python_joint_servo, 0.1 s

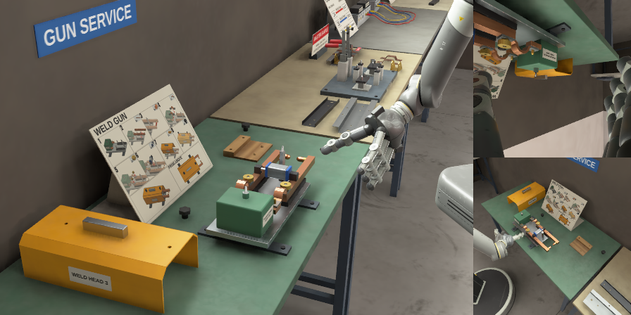R joints 10 28 15 134 53 62 99, 403 249 197, -11 82 -56, -99 -13 1, 152, tips 0 -93 176, 30 91 178, 0 91 178, -30 91 178. Torso joints 860. Base. Camera -822 940 851, 86 -27 -42, -30 -95 0
arm.servo_j([0.179, 0.486, 0.260, 2.341, 0.922, 1.082, 1.722])
arm.gripper.move(0.152)
arm.move_thumb(0.000, -0.093, 0.176)
arm.move_index(0.030, 0.091, 0.178)
arm.move_middle(0.000, 0.091, 0.178)
arm.move_ring(-0.030, 0.091, 0.178)
torso.move(0.860)
base.move(0.000, 0.000, 0.000)

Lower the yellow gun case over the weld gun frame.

arm.servo_j([0.178, 0.486, 0.261, 2.341, 0.921, 1.082, 1.724])
arm.move_thumb(0.000, -0.092, 0.176)
arm.move_middle(0.000, 0.090, 0.178)
base.move(0.013, 0.000, 0.044)
